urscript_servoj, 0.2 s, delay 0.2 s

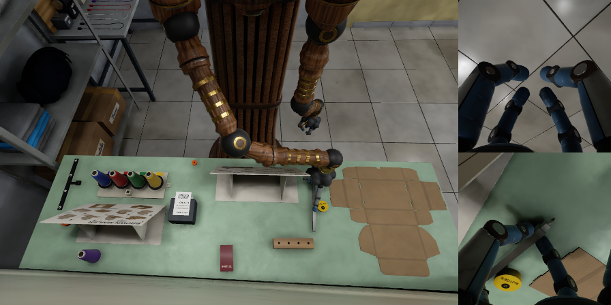R joints -25 56 -95 66 60 -73 13, 380 347 779, 0 0 -100, 10 100 0, 11, tips 0 -15 179, 146 0 158, 0 16 179, -143 0 160. L joints 90 -1 51 50 1 -50 -51, -178 442 425, 0 0 -100, 0 -100 0, 30, tips 0 24 178, 25 0 179, 0 -25 179, -25 0 179. Torso joints 476. Base. Camera 840 -4 1975, -46 -7 -89, -6 100 -5
servoj([-0.4435, 0.9803, -1.6544, 1.1559, 1.0473, -1.2778, 0.2292]) # right
rq_move(241) # right
set_thumb([0.000, -0.015, 0.179]) # right
set_index([0.146, 0.000, 0.158]) # right
set_middle([0.000, 0.016, 0.179]) # right
set_ring([-0.143, 0.000, 0.160]) # right
servoj([1.5698, -0.0114, 0.8915, 0.8769, 0.0112, -0.8695, -0.8979]) # left
rq_move(217) # left
set_thumb([0.000, 0.024, 0.178]) # left
set_index([0.025, 0.000, 0.179]) # left
set_middle([0.000, -0.025, 0.179]) # left
set_ring([-0.025, 0.000, 0.179]) # left
set_torso([0.476])
set_base([0.000, 0.000, 0.0000])

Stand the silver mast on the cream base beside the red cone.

servoj([-0.4383, 0.9843, -1.6522, 1.1675, 1.0483, -1.2882, 0.2322]) # right
rq_move(255) # right
set_thumb([0.000, -0.004, 0.172]) # right
set_index([0.137, 0.000, 0.165]) # right
set_middle([0.000, -0.003, 0.168]) # right
set_ring([-0.135, 0.000, 0.166]) # right
rq_move(216) # left
set_thumb([0.000, 0.025, 0.178]) # left
